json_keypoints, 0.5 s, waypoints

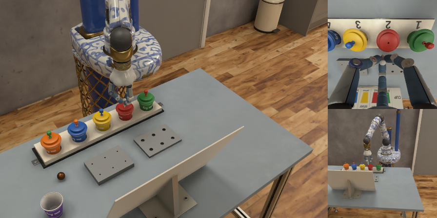R 411 -190 137, 1 -1 -100, 48 88 0, 8, tips 0 -12 146, 11 6 146, -10 6 146. Base. Camera 1257 -663 949, -59 46 -66, 59 81 4
{"arm": {"points": [408.9, -189.3, 257.1, 403.8, -202.4, 137.1, 417.4, -177.7, 137.2], "thumb": [0.0, -11.9, 145.5], "index": [11.3, 6.4, 145.7], "middle": [-9.9, 5.7, 145.7]}, "base": [0.0, 0.0, 0.000]}

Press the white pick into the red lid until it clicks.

{"arm": {"points": [383.4, -172.9, 251.2, 376.3, -185.6, 131.1, 390.9, -160.0, 131.2], "thumb": [0.0, 7.2, 134.5], "index": [-12.8, -7.5, 128.6], "middle": [14.0, -7.5, 128.6]}, "base": [0.0, 0.3, 0.000]}
